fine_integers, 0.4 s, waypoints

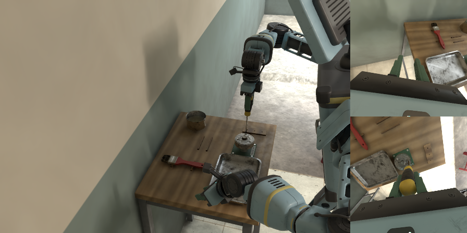R 371 -113 229, 0 0 -100, -15 -99 0, 29. L 438 368 179, 64 -30 -71, -42 -91 1, 31. Base. Camera 209 1133 1053, 30 -76 -57, -94 -33 -7
37108,-11325,22921,31321,-2383,51,2894,43754,36768,17881,26919,-5839,11125,3121,0,0,0

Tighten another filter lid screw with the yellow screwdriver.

37400,-10978,22815,27718,-14835,91,84,43753,36733,17898,26915,-5841,11131,3121,7,-6,-1
